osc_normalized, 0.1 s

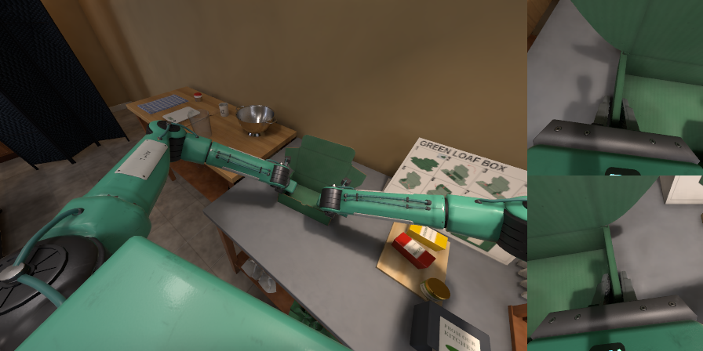R 632 -65 24, 53 -19 -83, -16 -98 12, 20. L 665 158 24, 54 -5 -84, -14 -99 -4, 21. Base. Head 24 45. Camera 123 34 648, 65 29 -71, 41 -91 0

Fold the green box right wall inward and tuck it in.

[0.000, 0.000, 0.000, 0.000, 0.000, 0.000, 0.69, 0.000, 0.000, 0.000, 0.000, 0.000, 0.000, 0.63, 0.000, 0.000, 0.000, 0.000, 0.000]
